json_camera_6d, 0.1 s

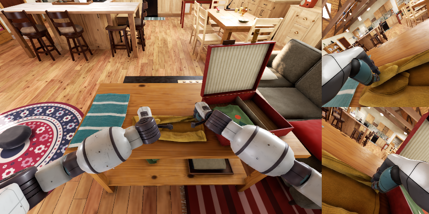R 216 58 827, -1 44 90, -2 -90 44, 0, tips 20 47 154, 30 61 155, 7 63 155. L -85 83 780, -10 45 89, 28 87 -40, 0, tips 22 -48 154, 32 -64 155, 4 -58 153. Base. Head 0 45. Camera 1448, 0 -71 -71
{"right": {"position": [0.216, 0.058, 0.827], "rotation": [-1.000, 0.013, -0.016, -0.019, -0.897, 0.443], "gripper": 0.000, "thumb": [0.020, 0.047, 0.154], "index": [0.030, 0.061, 0.155], "middle": [0.007, 0.063, 0.155]}, "left": {"position": [-0.085, 0.083, 0.780], "rotation": [0.954, -0.212, 0.214, 0.284, 0.869, -0.404], "gripper": 0.000, "thumb": [0.022, -0.048, 0.154], "index": [0.032, -0.064, 0.155], "middle": [0.004, -0.058, 0.153]}, "base": [0.000, 0.000, 0.000], "head": [-0.002, 0.785]}

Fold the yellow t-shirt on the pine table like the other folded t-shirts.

{"right": {"position": [0.215, 0.059, 0.826], "rotation": [-1.000, 0.013, -0.016, -0.019, -0.893, 0.450], "gripper": 0.000, "thumb": [0.026, 0.085, 0.137], "index": [0.028, 0.037, 0.143], "middle": [0.007, 0.051, 0.148]}, "left": {"position": [-0.087, 0.079, 0.784], "rotation": [0.962, -0.193, 0.192, 0.258, 0.871, -0.418], "gripper": 0.000, "thumb": [0.026, -0.084, 0.137], "index": [0.028, -0.037, 0.142], "middle": [0.007, -0.050, 0.148]}, "base": [0.000, 0.000, 0.000], "head": [-0.002, 0.785]}
